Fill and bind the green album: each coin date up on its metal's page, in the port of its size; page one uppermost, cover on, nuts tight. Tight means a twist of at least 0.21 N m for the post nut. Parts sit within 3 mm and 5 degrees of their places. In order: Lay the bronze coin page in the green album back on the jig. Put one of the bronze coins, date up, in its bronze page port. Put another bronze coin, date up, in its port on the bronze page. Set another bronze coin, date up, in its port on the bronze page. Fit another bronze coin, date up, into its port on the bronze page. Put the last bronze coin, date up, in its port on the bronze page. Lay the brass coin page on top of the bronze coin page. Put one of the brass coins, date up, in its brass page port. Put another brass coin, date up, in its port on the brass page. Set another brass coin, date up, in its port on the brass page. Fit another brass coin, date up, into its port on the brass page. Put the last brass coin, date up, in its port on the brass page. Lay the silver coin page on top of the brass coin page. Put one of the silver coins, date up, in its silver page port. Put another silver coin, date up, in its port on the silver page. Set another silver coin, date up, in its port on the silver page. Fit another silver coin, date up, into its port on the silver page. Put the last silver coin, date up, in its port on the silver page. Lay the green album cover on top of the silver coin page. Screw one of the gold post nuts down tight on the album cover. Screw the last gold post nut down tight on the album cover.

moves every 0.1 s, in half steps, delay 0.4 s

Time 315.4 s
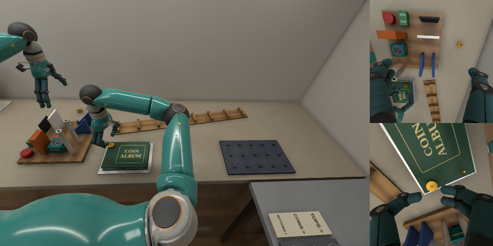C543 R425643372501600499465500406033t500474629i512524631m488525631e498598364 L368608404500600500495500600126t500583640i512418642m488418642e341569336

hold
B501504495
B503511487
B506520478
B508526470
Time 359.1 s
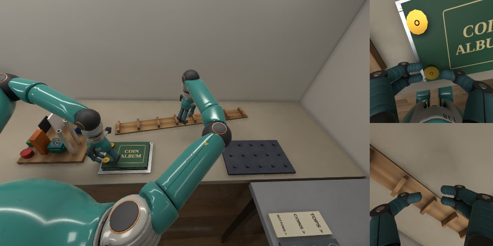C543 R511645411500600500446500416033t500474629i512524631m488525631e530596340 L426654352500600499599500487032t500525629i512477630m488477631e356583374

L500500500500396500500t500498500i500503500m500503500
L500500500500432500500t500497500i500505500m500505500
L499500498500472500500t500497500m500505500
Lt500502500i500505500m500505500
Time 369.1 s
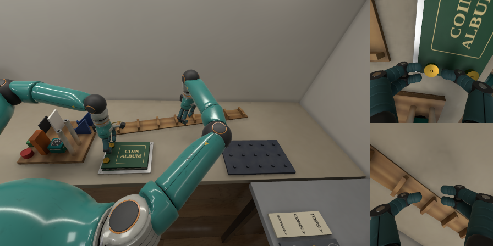C543 R511645411500600500446500416033t500474629i512524631m488525631e530596340 L425653371500600500518500402034t500526629i512476630m488475630e351589375

L500500500500486500500t500498500i500501500m500501500
L500500500500476500500t500495499i500503499m500503499
L500500500500480500500t500495500i500505500m500504500
Lm500504501
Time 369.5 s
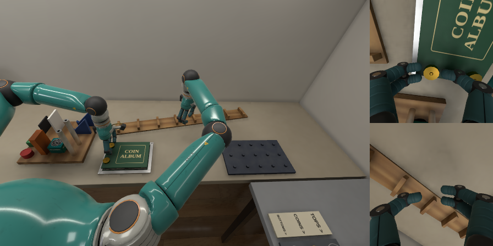C543 R511645411500600500446500416033t500474629i512524631m488525631e530596340 L425655371500600500518500402034t500526629i512476630m488475630e351590375

L500500500500498500500t500498501i500504501m500504501
Lt500503500i500505500m500504500
Lt500503500i500505500m500505500
Li500505500m500505500
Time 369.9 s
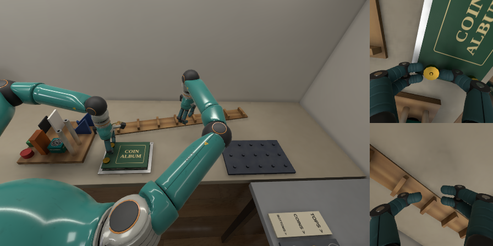C543 R511645411500600500446500416033t500474629i512524631m488525631e530596340 L425655371500600500531500405027t500522629i512479630m488478630e351590375

L500500500500502500500i500499500m500505500
Lt500495499i500503499m500502499e500494500
Lt500489495i500507496m500506496
L502500499500504500500t500484493i500512494m500510494
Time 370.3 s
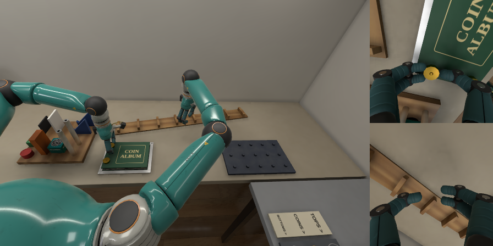C543 R511645411500600500446500416033t500474629i512524631m488525631e530596340 L425655371500600500531500405024t500524629i512483631m488483631e351590375

L500500500500522500500t500490495i500509495m500508495
L500498500500538500500m500508496
L500498500500546500500t500490495i500510495m500509496
L500498500500546500500t500488493i500511494m500509495
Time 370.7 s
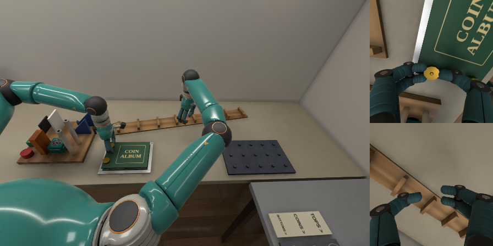C543 R511645411500600500446500416033t500474629i512524631m488525631e530596340 L425655371500600500530500405019t500520628i512485630m488485630e351589375

L503498500500530500500t500487493i500513493
L504498499500512500500t500485493i500515493m500509496
L504498499i500516493
hold
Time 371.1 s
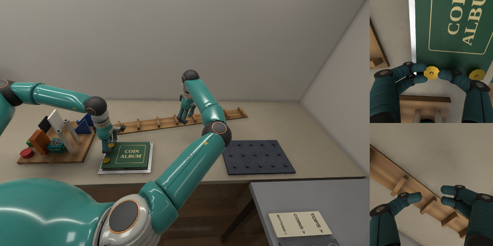C543 R511645411500600500446500416033t500474629i512524631m488525631e530596340 L425655371500600500504500400017t500520628i512484630m488487629e351590375

L504500499500504500500
L504500499500518500500
L504500499499532498500
L504500499499526498500
hold
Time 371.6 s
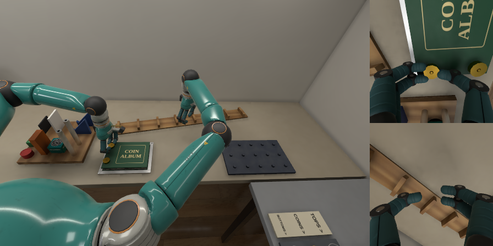C543 R511645411500600500446500416033t500474629i512524631m488525631e530596340 L425655371500600500494500400016t500519629i512483631m488488630e350591375

Li500517491
hold
L504500499500504500500
L504500499500518500500e506496500
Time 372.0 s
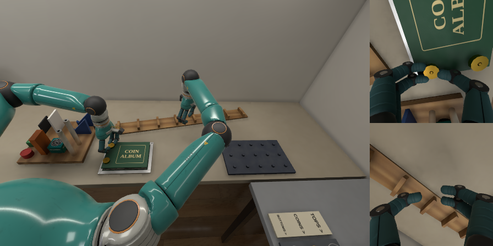C543 R511645411500600500446500416033t500474629i512524631m488525631e530596340 L425655372500600500479500402016t500519629i512483631m488489629e350592375

L504500499500532500500
L502498499500524500500
L502498499500510500500
hold
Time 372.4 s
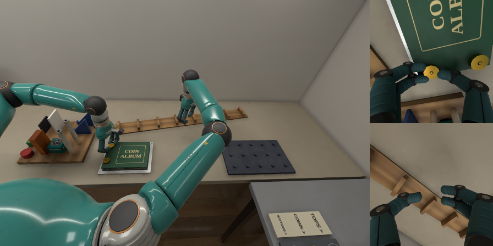C543 R511645411500600500446500416033t500474629i512524631m488525631e530596340 L425655372500600500476500403016t500519629i512483631m488489629e350592375

hold
L504500499500512500500t500486492m500507497
L504500499500520500500
hold
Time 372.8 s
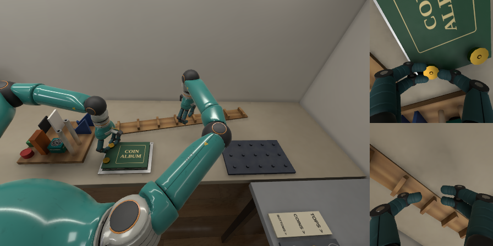C543 R511645411500600500446500416033t500474629i512524631m488525631e530596340 L425655372500600500464500407016t500519629i512484631m488488629e350591375

L502500499500506500500
hold
hold
Lt500493496i500509496m500504498
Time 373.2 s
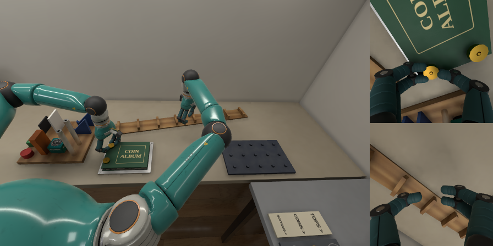C543 R511645411500600500446500416033t500474629i512524631m488525631e530596340 L425655372500600500456500410016t500519629i512484631m488488630e350592375

Lt500499500i500501500m500501500
Lt500501500i500499500m500499500
Lt500502500i500498500m500497500
Lt500503500i500497500m500496500
Lt500507501i500493500m500489500
L502500499t500507500i500493499m500488500
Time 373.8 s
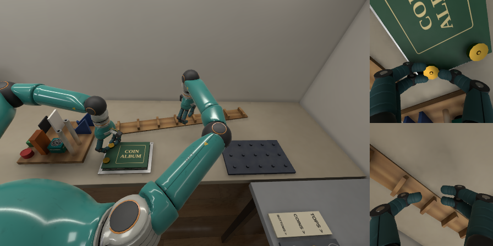C543 R511645411500600500446500416033t500474629i512524631m488525631e530596340 L425655372500600500456500410018t500520629i512483631m488488630e350592375

Lt500502500i500496499m500490500
Lm500497500
hold
Lm500502500
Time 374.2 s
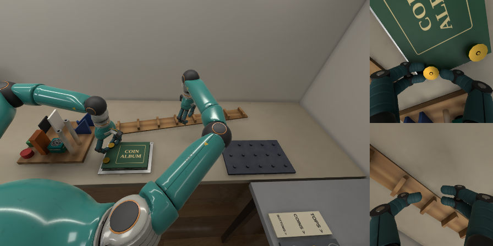C543 R511645411500600500446500416033t500474629i512524631m488525631e530596340 L425655371500600500455500411029t500525630i512478631m488480630e350592375

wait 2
R500490500 L500490500
R500476500t500496501i500504500m500504500 L500478500
R499454498t500490504i500513506m500512506 L500456500
R499436493t500487511i500519515m500518515 L500438500t500504500i500495500m500495500
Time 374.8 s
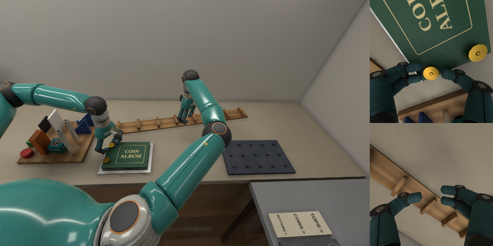C543 R511645411500600500446500416033t500474629i512524631m488525631e530596340 L425655371500600500455500411034t500526630i512476630m488475630e351592375

R497426476t500478515i500523514m500523514 L500416500t500510504i500487508m500487508e501452489
R494428457t500475511i500526509m500526509 L499404496t500514511i500480516m500480516e504446486
R493450443t500471505i500522503m500523503 L498408473t500524515i500476514m500476514e502448485
R491476441t500475502i500522501m500522501 L493428453t500527511i500478508m500478508
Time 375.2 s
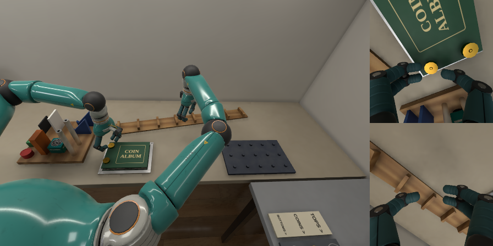C543 R511638411500600500446500416046t500468632i512532635m488532634e530594340 L425648371500600500455500411034t500526630i512476630m488476630e350590375

R495494454t500484500 L491456444t500527505i500476502m500476502
R496498471t500493499m500508499 L492480446t500520502i500482501m500482501
R498502489m500502500 L494494460
L496498474t500507499i500492499m500492499
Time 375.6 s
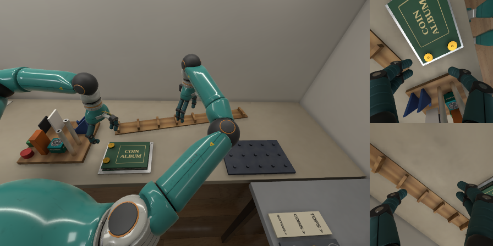C543 R510626402500600500447500416109t500437646i512563647m488563647e533588335 L425629368500600500455500411079t500547643i512451646m488451646e350579372

Rt500499500 L498500489t500504499
R500500500 Lm500497500
Li500499500m500499500
hold
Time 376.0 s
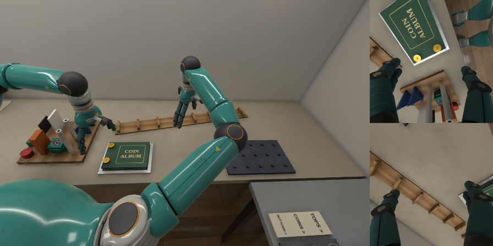C543 R509625396500600500446500416126t500426645i512574647m488574647e537588331 L423625358500600500455501411125t500571647i512430647m488430647e350575371

hold
hold
hold
hold
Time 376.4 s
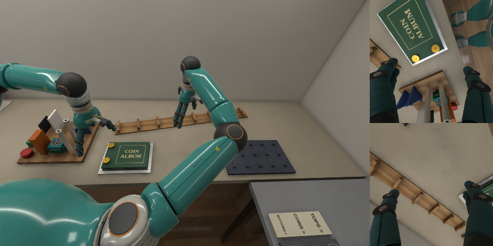C543 R509625396500600500447500416126t500425645i512574647m488574647e537588331 L423625357500600500455500411126t500575645i512426646m488426647e350575370

hold
hold
hold
hold
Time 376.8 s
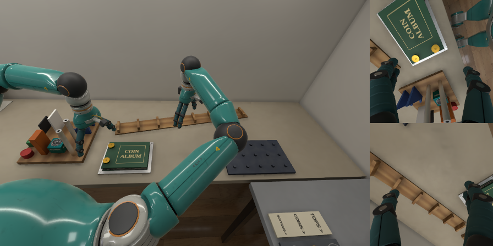C543 R509625396500600500447500416126t500425645i512574647m488574647e537588331 L423625357500600500455500411126t500575645i512426647m488426647e350575370

hold
hold
hold
hold
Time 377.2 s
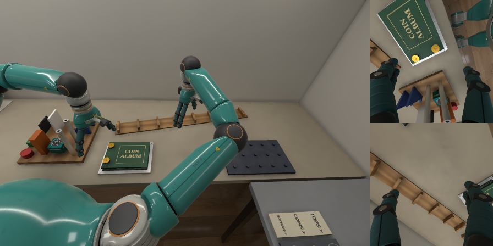C543 R509625396500600500447500416126t500425645i512574647m488574647e537588331 L423625357500600500455500411126t500575645i512426647m488426647e350575370

done
